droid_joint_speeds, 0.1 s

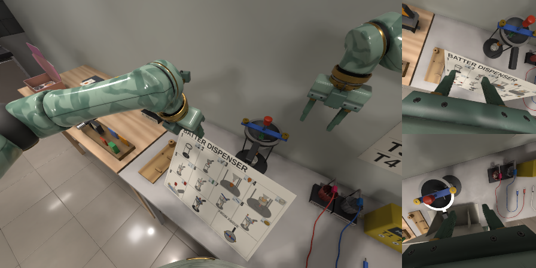R joints 98 60 -90 100 -125 117 37, 447 -335 1222, 0 0 -100, -59 -81 0, 60. L joints 79 27 -76 115 96 -105 86, 440 28 1196, 36 -23 -90, -53 -85 0, 60. Torso joints 502. Base. Head 0 47. Camera 104 -1 1539, 68 0 -73, -1 -100 0

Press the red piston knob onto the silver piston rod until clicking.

[0.00, 0.02, 0.00, -0.02, 0.01, -0.01, -0.03, 0.46, 0.01, 0.04, 0.01, 0.01, 0.03, 0.00, -0.03, 0.46, -0.002, 0.000, 0.000, 0.00, 0.00, 0.00]
